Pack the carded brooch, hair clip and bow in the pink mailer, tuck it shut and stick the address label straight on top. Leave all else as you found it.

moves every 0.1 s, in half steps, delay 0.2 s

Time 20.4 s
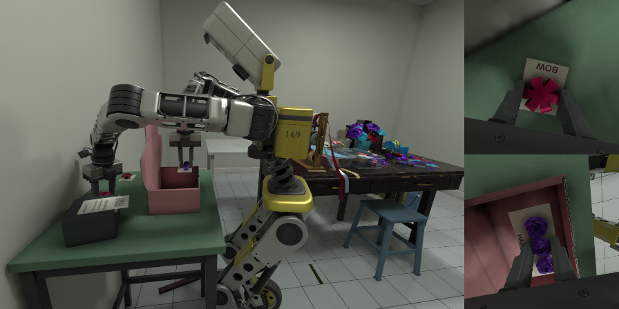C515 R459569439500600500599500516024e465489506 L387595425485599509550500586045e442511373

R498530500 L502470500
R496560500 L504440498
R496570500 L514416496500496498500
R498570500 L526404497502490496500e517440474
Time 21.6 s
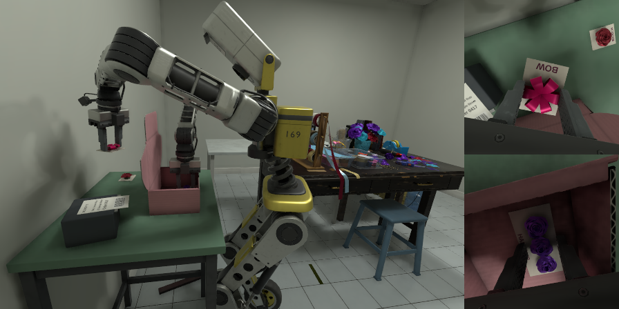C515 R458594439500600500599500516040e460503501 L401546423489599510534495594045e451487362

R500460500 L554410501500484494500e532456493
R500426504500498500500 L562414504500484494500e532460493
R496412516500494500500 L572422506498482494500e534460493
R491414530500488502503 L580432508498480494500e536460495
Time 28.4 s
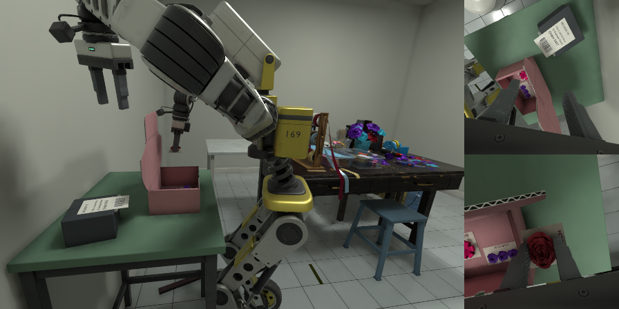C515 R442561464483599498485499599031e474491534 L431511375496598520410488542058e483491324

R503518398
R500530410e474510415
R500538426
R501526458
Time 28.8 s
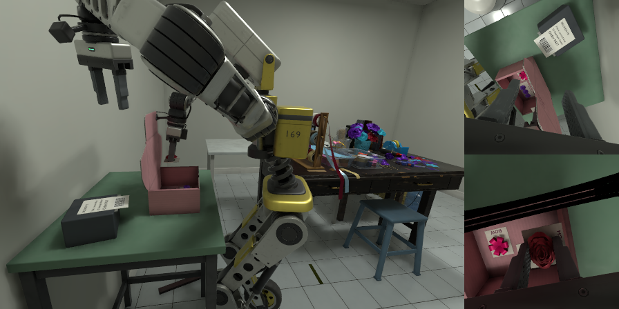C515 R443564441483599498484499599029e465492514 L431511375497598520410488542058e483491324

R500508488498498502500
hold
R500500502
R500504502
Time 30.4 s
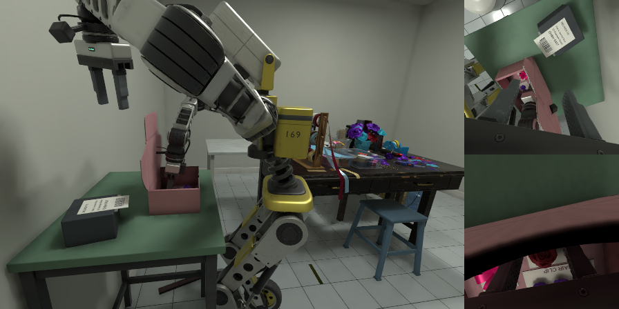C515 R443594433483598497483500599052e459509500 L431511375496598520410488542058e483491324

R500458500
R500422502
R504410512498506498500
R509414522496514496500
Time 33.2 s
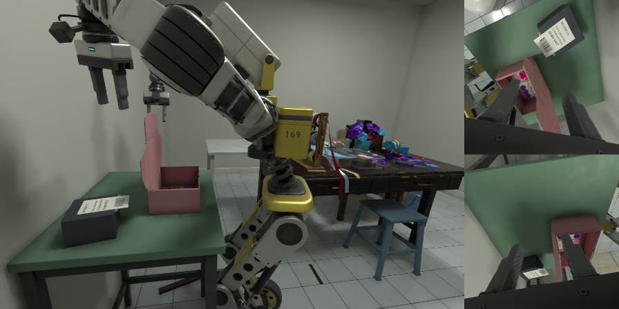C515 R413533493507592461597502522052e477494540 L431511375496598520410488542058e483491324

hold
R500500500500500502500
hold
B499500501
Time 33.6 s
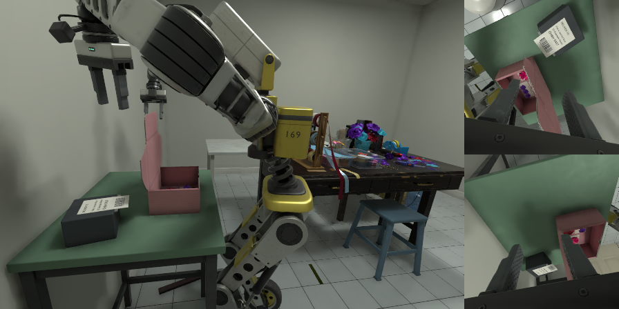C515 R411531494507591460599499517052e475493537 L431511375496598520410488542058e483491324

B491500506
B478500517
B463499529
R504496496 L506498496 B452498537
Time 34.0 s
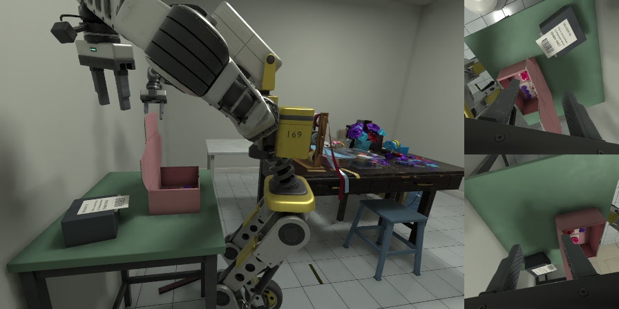C515 R412531492508591460598500518052e476493536 L434512374497598520409488541058e486491324

B445498542
B444498543
B448498540
B457498534
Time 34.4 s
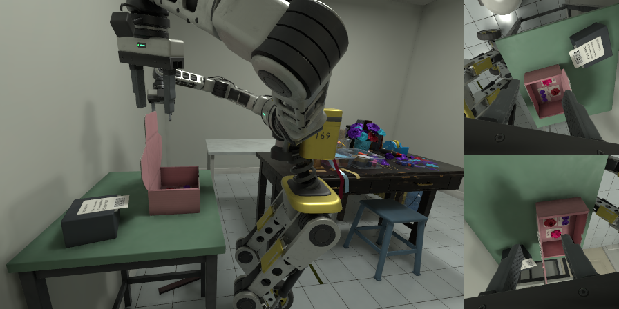C515 R429531475512591461595500530052e485493527 L465511360494598520405488530058e518491317

B470499524
B485500512
L494502500
hold
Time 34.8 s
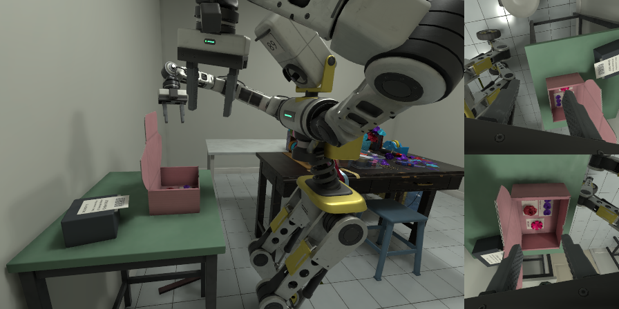C515 R444531463515591462592500538052e496493519 L490511352492598519403488521058e551491314

R500502502
L502500500
hold
hold
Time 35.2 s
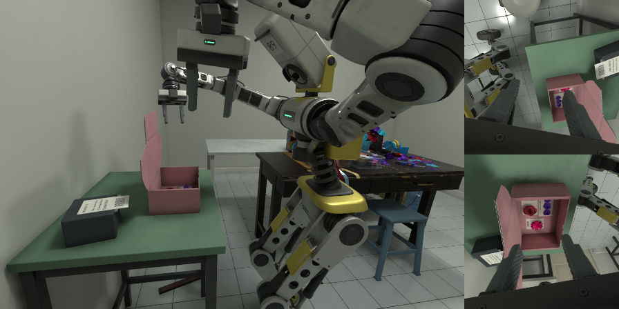C515 R443531463516591462592500538052e496493519 L489511352492598519403488521058e552491313

R496502501502502500464 L495504503502498500460
R475506508508510502500 L469524517509492498460
R453510515512518503500 L439546530515488498470
R442514518514522503500 L423556536517484496500
R442514516516522504500 L422556538517482496500
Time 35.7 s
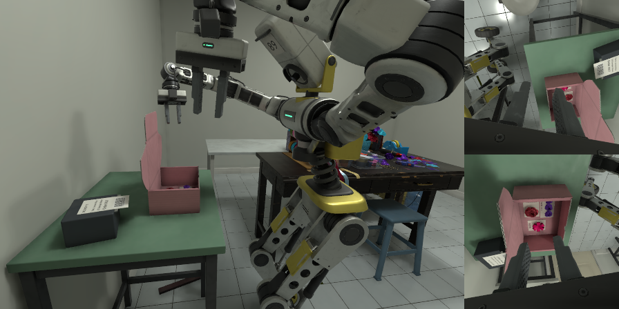C515 R441531464513592464594500535017e496493517 L487514353492597522402488518017e550491314

R454524511514518503500 L424554538519484497500
R466534504510514502500 L422556538520484495500e448502524
R481524503505508503500 L422556540520484495500
R494506500 L422554540520484495500
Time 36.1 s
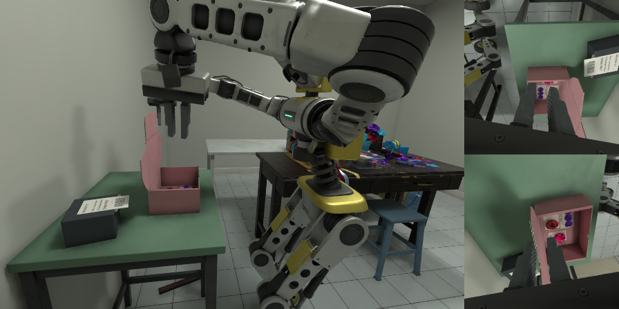C515 R429535467506596472598499520016e492495507 L470526361492594534401490504016e540492317

L424554538520484495500
L424556538518484494500
L434558539516486494500
L451554539511490497500
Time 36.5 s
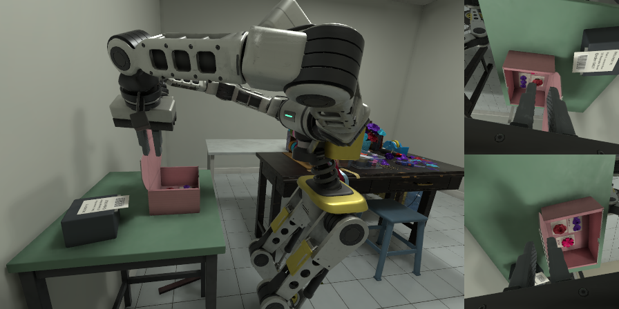C515 R427538467504597474599500517016e492496506 L453538370492588547400496491016e526495324

L473532524506494500500
hold
hold
hold
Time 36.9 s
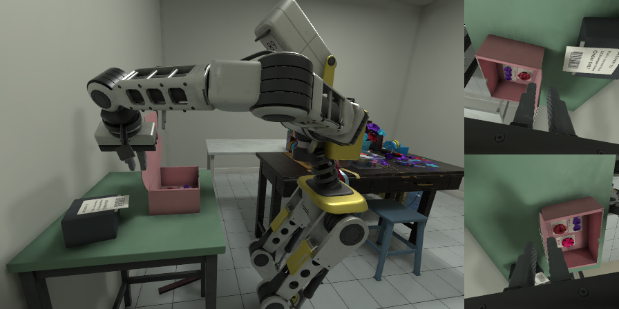C515 R427538467504597474599500517016e492496506 L442549377491584553401500483016e517501330

hold
hold
L498500500
hold
hold
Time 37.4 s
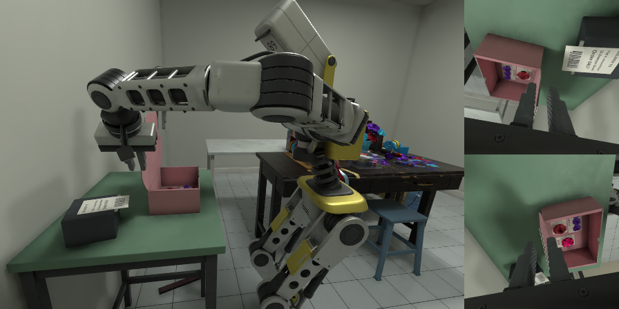C515 R427538467504597474599500517016e492496506 L442549377491584554401500483016e517501330

hold
R501520496 L499516512
R502538492 L496532524
R500542492 L496536524e489504510
R500534492 L497530520
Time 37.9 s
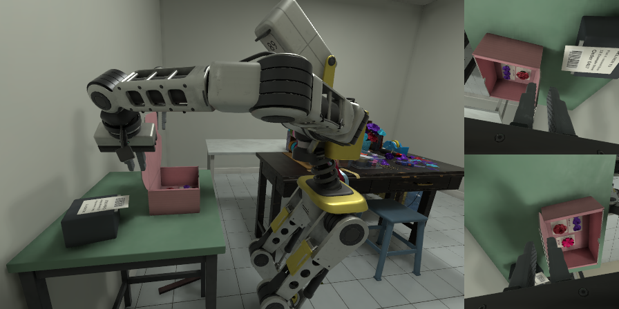C515 R427540467504597474599500517016e491497506 L442550378491584554401500483016e516501330

R502530492 L497526518
R502528492 L498526516
R501518496 L498516510
R500506498 L500504502
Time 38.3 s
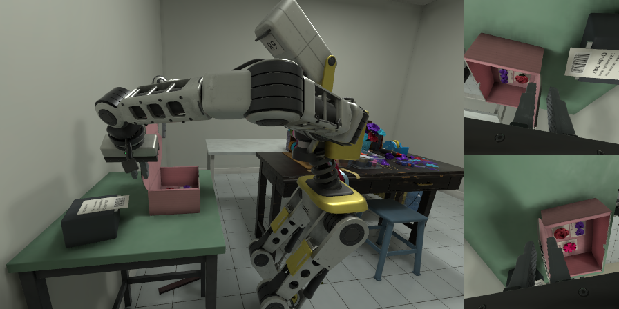C515 R427548465504597474599500517016e491500508 L441558383491584553401500483016e514503332

hold
R500500500500500500497 L500498498500500500497
L500500500
R500500500500500500497 L500500500500500500497
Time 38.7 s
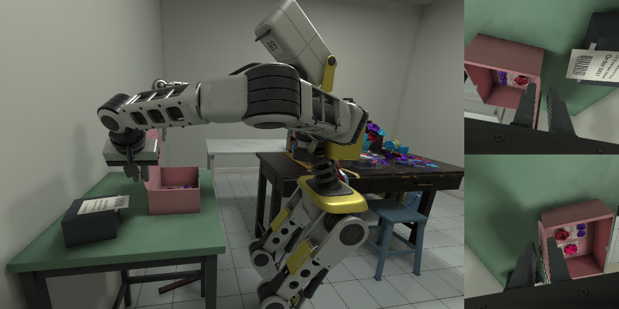C515 R427550464504597474599500517016e491501508 L441560384491584554401500483016e514504333

hold
R500500500500500500497 L500500500500500500497
hold
R500500500500500500497 L500500500500500500497
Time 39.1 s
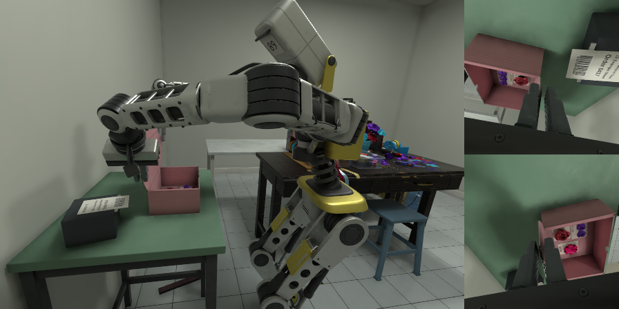C515 R427550464504597474599500517010e491501508 L441560384491584553401500483010e514504333

hold
R500500500500502500500 L500500500500498500500
R508500500500516500500 L508500502500484500500
R515500500500530500500 L516500504500470500500
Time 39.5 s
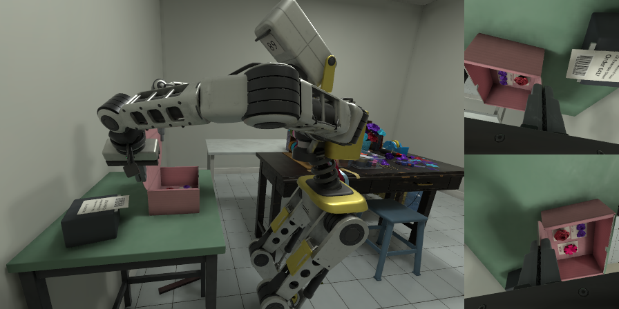C515 R427550464504597474599500517002e491501508 L441560384491584554401500483002e514504333

R518500501500536500507 L521500507500466500507
R517500498500536500500 L520500509500464500500
R517500498500536498500e516478525 L518500509500464500500
R517500496500538498500 L518500511500464500500
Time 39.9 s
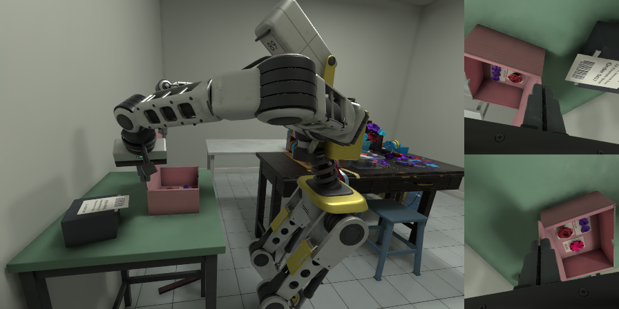C515 R430550464499597474600500498002e493499514 L443560385481584551406500465002e519501328

R518500494500538500500 L517500513500464500500e518478492
R518500494500536500500 L517500513500464498500e515492491
R517498492500536498500 L515500514500464498500e510496494
R515500489500536498500 L514500516500464500500e505498497
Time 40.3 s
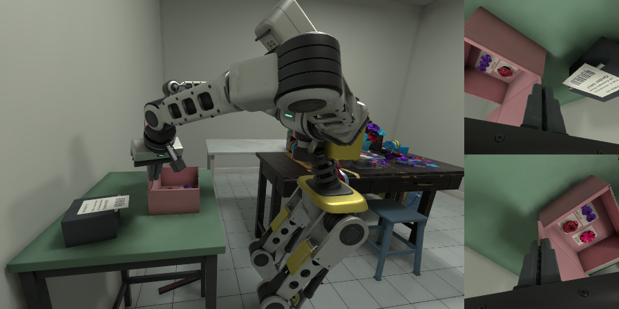C515 R434551464492597475595500470002e496494520 L448560387467584544420500441002e524496325

R515500489500536500500 L512500518500464500500e500500500
R515500489500536500500 L512500518500464500500e494494507
R514500487500536500500 L510500519500464500500
R512500486500536500500 L508500518500462500500
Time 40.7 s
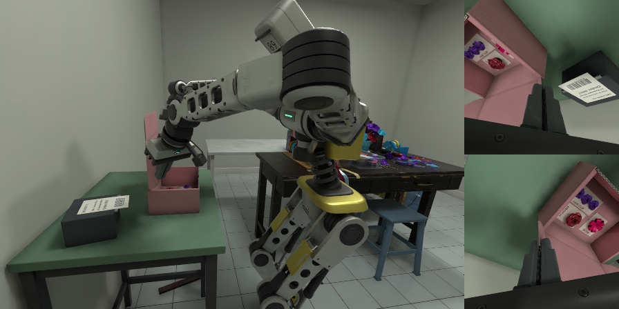C515 R437550462485597478583500445002e499490522 L451560390457584533439500421002e526495324

R512500486500536498500 L507500520500464500500
R512500485500536498500 L507500520500464500500
R510500484500536500500 L505500520500464500500
R510500484500536500500 L503500521500464500500
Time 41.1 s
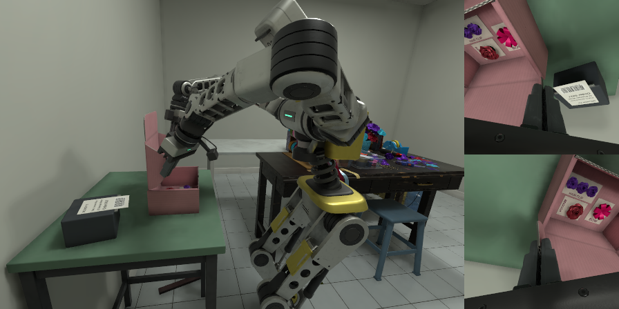C515 R440550459480597483564500424002e500486520 L453560394449584519464500407002e523491329

R508500484500536500500 L503500521500464500500
R508500484500536502500 L503500521502464500500e472484546
R510504484497534505500e507476479 L503504521501466504500e471484548
R514506485495532511500e512472485 L503508519499468512500
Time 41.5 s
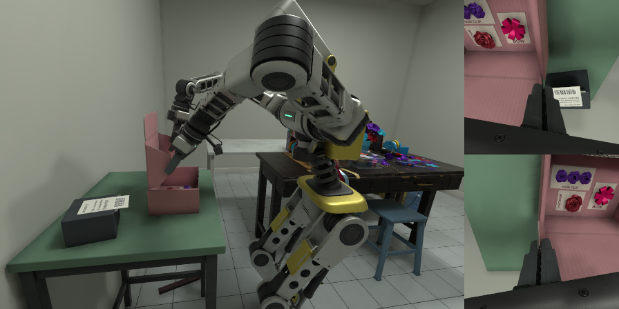C515 R442550456476597490541500409002e500482516 L454560398445584504491500400002e516488336

R519510490496526517500e511482499 L508512517499474518500
R520514495494516523500e509494515 L509516513498482522500
R521516499494510525500e507502522 L510516509498490524500
R520518501496504526500e504510524 L511518505496496526500
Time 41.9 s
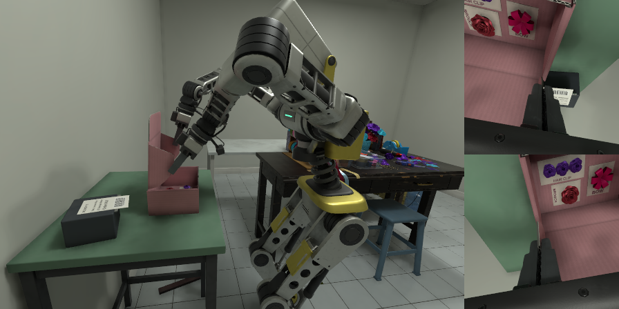C515 R446552453466594494517500402002e502477513 L455561402439578490515500401002e510486347

R518518501496502524500e500516523 L510518502496498526500
R518520503496500524500e497522522 L510518502496500524500
R516520502496500524500e494522517 L508520502496500524500
R516522502494500523500e490530516 L508520502496500526500
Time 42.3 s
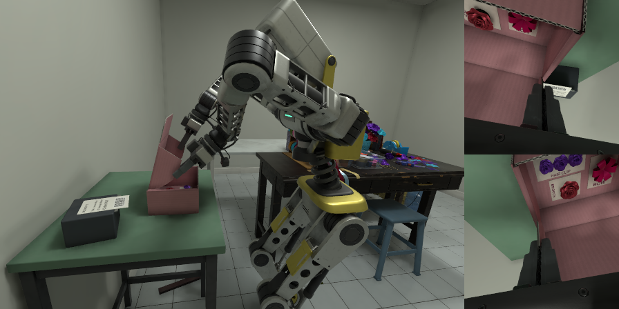C515 R450555453448585493513500401002e503479518 L457565404425564485520501402002e506490352

R514522502496500524500e485540517 L506520501496500526500
R512522501497500522500 L506518501496500524500
R506514500497500514500 L504512501497500514500
hold
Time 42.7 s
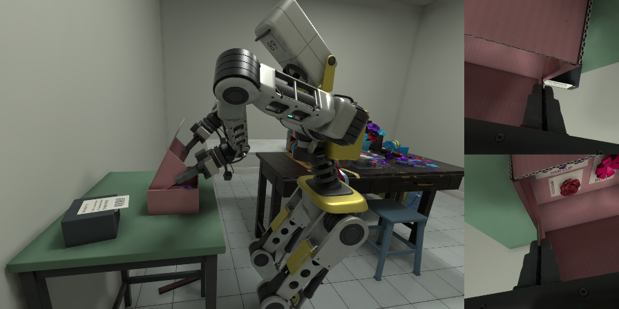C515 R454560454432573490513499401002e501485522 L459569404414548484520502402002e501496358

hold
R500500500500500498524
hold
hold
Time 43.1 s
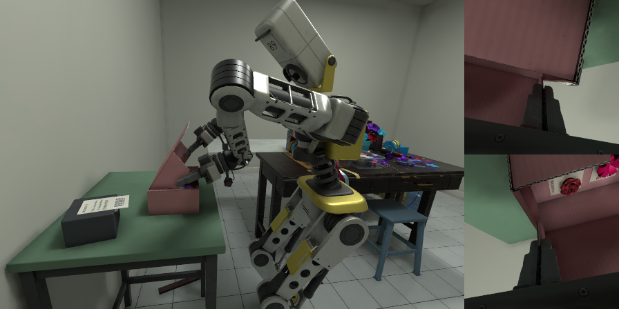C515 R455561454428568489513498401002e500488522 L460571404411542483520502402002e499499361

hold
R502498500
R514488503
R526476504
R532470506
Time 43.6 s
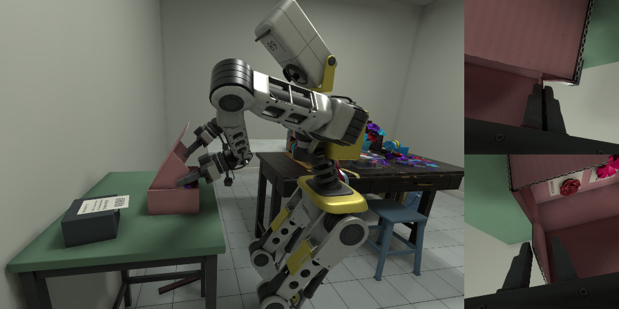C515 R455561454428569489513498401026e500488522 L460570404411542483520502402002e499499361

R532464504500498500500
R530450497507490498500e529458507
R528436488516482496500e537446501
R525438482518476494500e537452501
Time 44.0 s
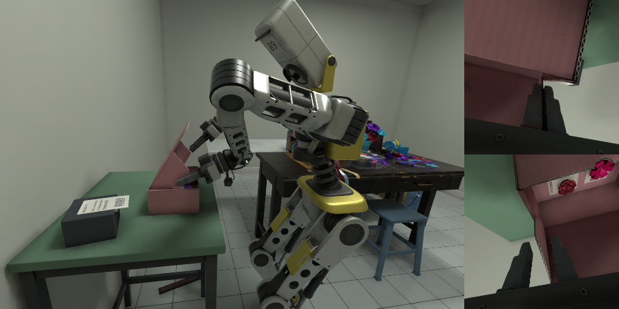C515 R461555455428568489514498401026e504484525 L460570404411542483520502402002e499499361

R523448481520472493540e533460500
R519454480520470493540
R516456479520470493534
R512460478520470493500
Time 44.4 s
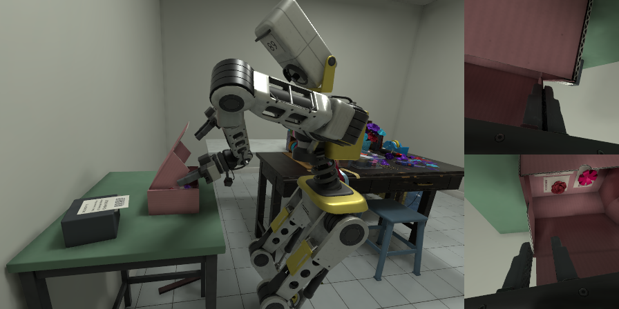C515 R467542452433573486531510405038e512474525 L460570404411542483520502402002e499499361

R508464477520470493500
R502468478520468493500
R496470476520468493500
R490472475518470492500
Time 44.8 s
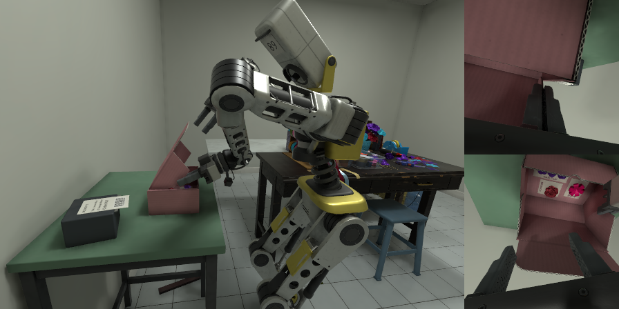C515 R470533447441579483552522418072e515469524 L460570404411542483520502402002e499499361

R484476473518470492500
R478480474518468494500
R475482475520468495500
R473486475520470493500
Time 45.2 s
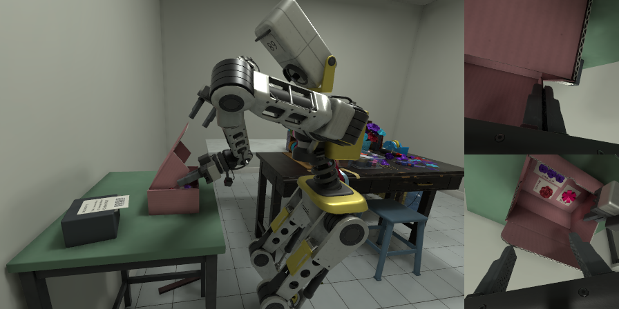C515 R468526441450585482571529436072e513469520 L460570404411542483520502402002e499499361

R471488474520470493500
R471490476518468494500
R471492476518468494500e481504460
R471494478520470495500
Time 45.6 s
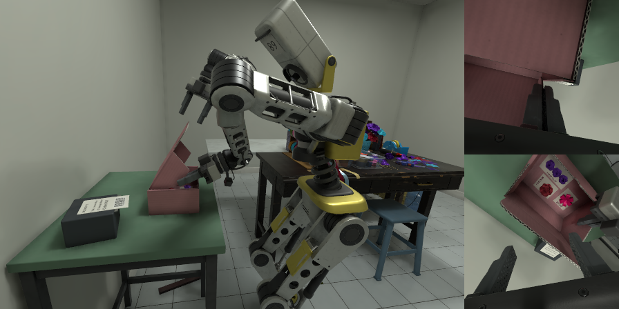C515 R462523435458590485586533460072e508470512 L460570404411542483520502402002e499499361

R471496478520470495500
R469498478518468492500
R469500478518468492500
R471508478518470494500
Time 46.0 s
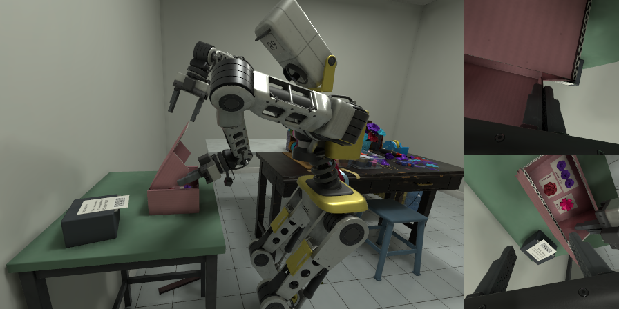C515 R456521430466593489594533486072e503472502 L460570404411542483519502402002e499499361

R474518481516472494500
R494540490509482496500
R515560500503494497500
R523564506502500490500
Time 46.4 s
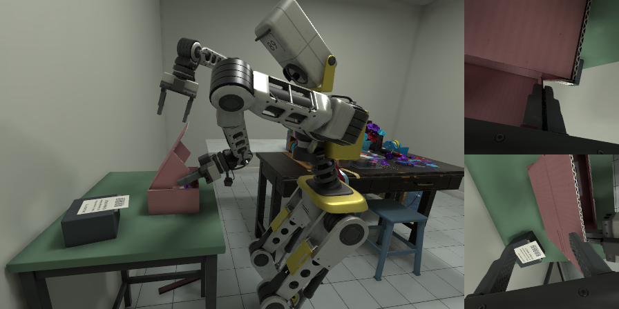C515 R450523426474596495595527513072e499477491 L460570404411542483519502402002e499499361

R525562506502500484500
R524564504503500480500
R520564503503500478491
R510562501504500476500
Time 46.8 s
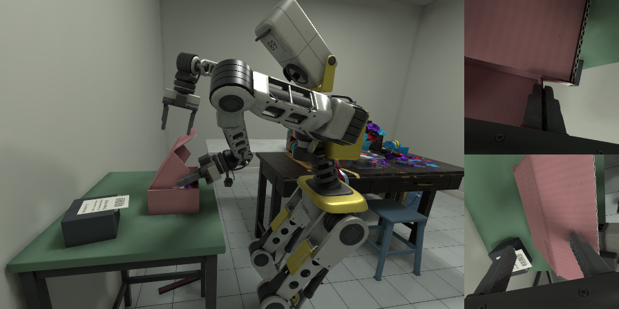C515 R454535426481598497597519516071e496481493 L460571404411542483519502402002e499499361

R498558500503500478500 L500498500500500500507
R490554498503500482500
R486546497503500486500
R490530499
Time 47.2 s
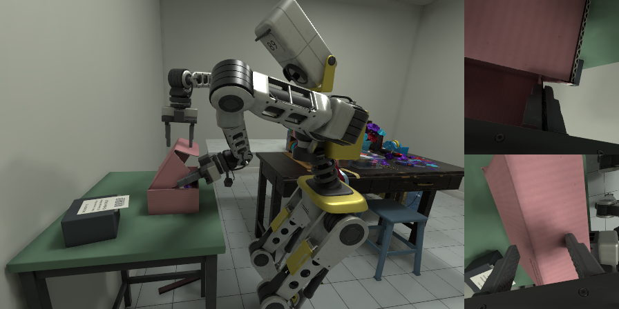C515 R456548426498600499599502517062e492490489 L460571404411542483519501402002e499499361

hold
hold
R498504501500500502497 L500498500
R498504501500500500496 L500498500502500500519
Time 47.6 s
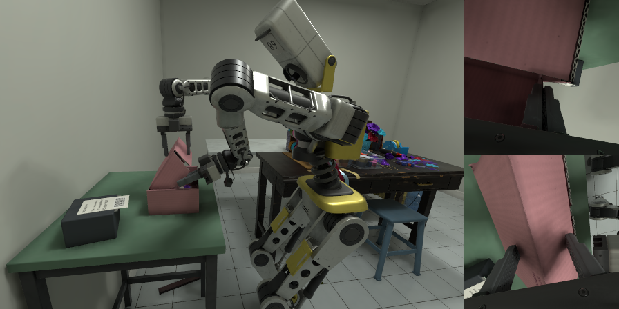C515 R454554426505600501598495517063e491494486 L460571404411543483519501402002e499499361

hold
hold
hold
L502502500
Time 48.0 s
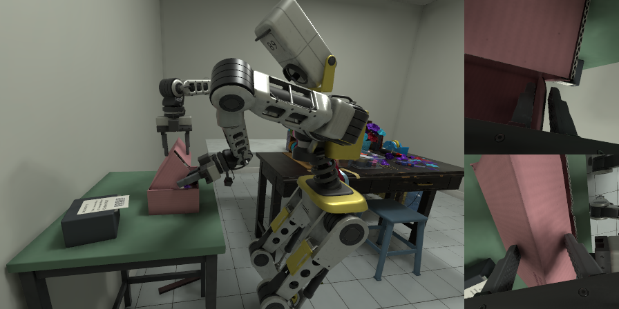C515 R454554426505600501598495517060e491495486 L460570404411543483519502402021e499499360

L520500503
R500502500500502500503 L537498507
L546498507
L543498501498500500500e496502516
L520492472496502493500e514474479
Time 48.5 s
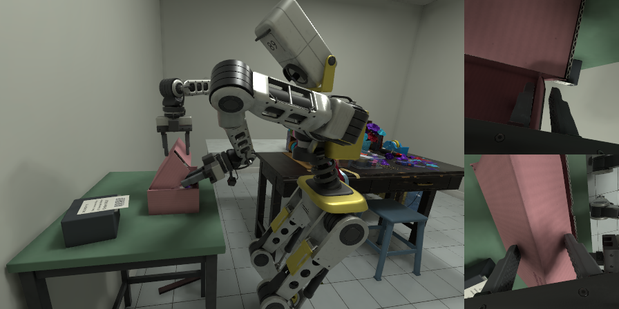C515 R454554426504600501599496517061e491495486 L464570405411543484519502402021e499500361

R500504500499500504500 L489486437492506483500
R508514502498500516500e506480524 L477484414487508478500e562452386
R517524504496500530500 L476482409485510478500e579478367
R521530505495500536500 L477482414483514477500e591502370
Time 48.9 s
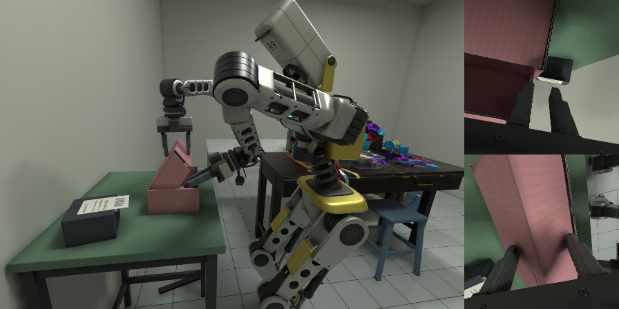C515 R455554426504600500599496517063e491495486 L468568399413547484517498402021e503495355

R520532503494500538497 L477484422481518479509e592514389
R518534503495500536509 L478488441480522482500e576516422
R517534504495500534500 L482490458477524486500e551512455
R514536503493500535500 L487494478475524492500e526510478
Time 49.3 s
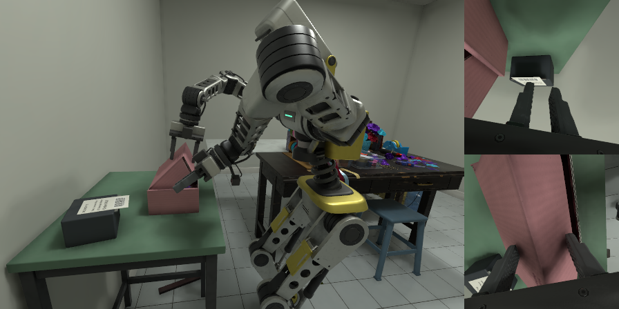C515 R459560427478597497596522516062e493488494 L463565380421560486505483402029e522493328

R514536502494500532500 L489498493474524496500e509512490
R512526501499500512500 L489500501474524497500e501512494
R510518501502500492500 L489500503476524498500e499514498
R510512501502500476500 L484500504476526498500e501514494
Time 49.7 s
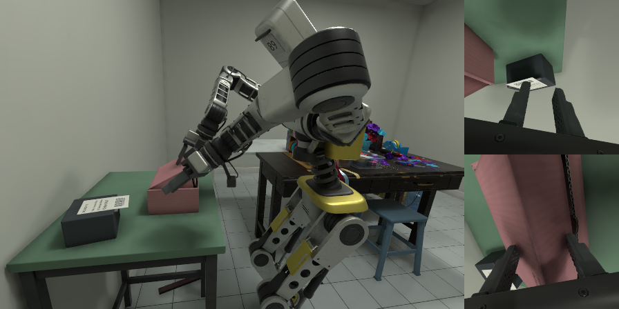C515 R462567427453588492587548515063e495483494 L460563374424564489485466407030e529496322

R508508500505500464500 L479500501476526498500e501514494
R508508502506500460500 L472498495478526498500e506512491
R508512502506500462500 L468498490480528497500e511512488
R506514501506500462500 L464498489480528497500e508512492
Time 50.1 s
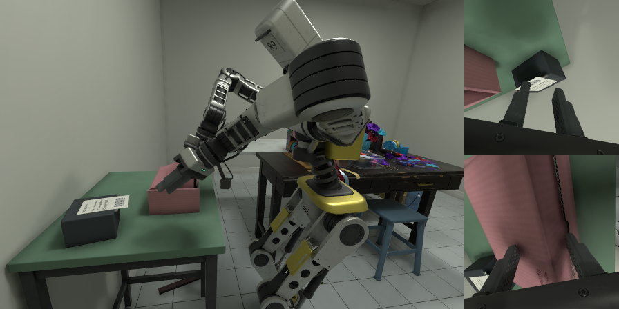C515 R464570428466594494592535516062e494486494 L457563375423563492467450420030e529499321

R504516501506500462500 L462496486478528498500e506510493
R504518501505500464500 L464496487478528498500e503508497
R502516500505500470500 L466494487478526498500e503508495
R502510500503500482500 L469494490478526498500e500506498
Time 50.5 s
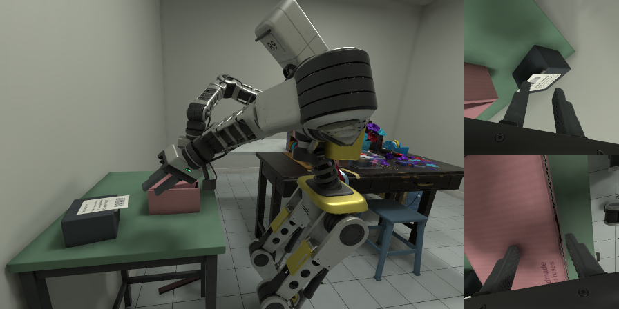C515 R466573428493600499598507516062e491494493 L449562372423564498451439437030e531501319

R500498500500500494493 L471496491478528498500e498508500
R495464503 L465502493480526499500
R483430508500500500460 L463510493484522498500
R456434528499500504460 L476508498490512499500e488502507
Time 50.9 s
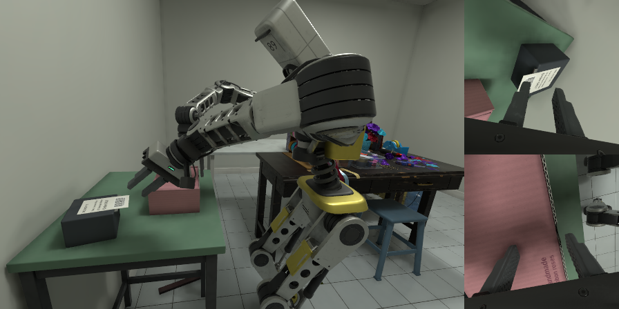C515 R466574428506600501598493517055e490498491 L442561370424565503439431460030e531503318

R428456548499500506487 L494502500496504501500e498508500
R415468557498500508500 L500500500e500502500
R413470556500500508500 Le500500500
R418472553500500508500
